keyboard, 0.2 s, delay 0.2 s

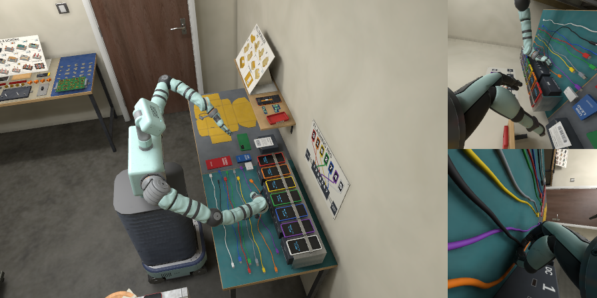R 154 1633 1071, 48 74 46, -69 0 72, 0, tips 15 32 90, 16 44 92, 6 37 57. L -27 1360 1371, 59 81 7, -36 17 92, 81, tips 13 10 103, 18 -89 104, 3 -90 105. Base. Camera 1635, -3 75 67, 100 3 0

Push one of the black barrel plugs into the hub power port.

R> a4 r6 s6 e1 thumb 0 -3 2 index -1 3 2 middle 0 0 -1
